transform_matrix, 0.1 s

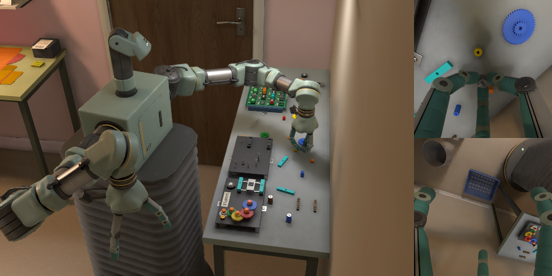R 286 -444 320, 0 0 -100, 0 100 0, 142, tips 0 -82 147, 71 41 147, -71 41 147. L 524 363 45, 0 0 -100, 28 96 0, 12, tips 0 14 146, 12 -7 146, -12 -7 146. Base. Camera 788 -1107 1164, -33 74 -59, 92 38 -4
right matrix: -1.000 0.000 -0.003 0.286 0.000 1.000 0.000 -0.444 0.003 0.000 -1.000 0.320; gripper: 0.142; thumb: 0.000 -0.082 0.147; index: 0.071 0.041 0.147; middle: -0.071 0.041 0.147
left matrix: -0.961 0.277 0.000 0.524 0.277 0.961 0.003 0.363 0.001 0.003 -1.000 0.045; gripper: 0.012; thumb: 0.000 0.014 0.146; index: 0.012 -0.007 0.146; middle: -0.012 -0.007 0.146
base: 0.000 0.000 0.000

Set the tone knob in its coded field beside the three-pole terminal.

right matrix: -1.000 0.000 -0.002 0.285 0.000 1.000 0.000 -0.444 0.002 0.000 -1.000 0.321
left matrix: -1.000 -0.016 -0.014 0.489 -0.016 1.000 0.006 0.404 0.014 0.006 -1.000 0.058; gripper: 0.000; thumb: 0.000 0.009 0.144; index: 0.007 -0.004 0.143; middle: -0.006 -0.004 0.143
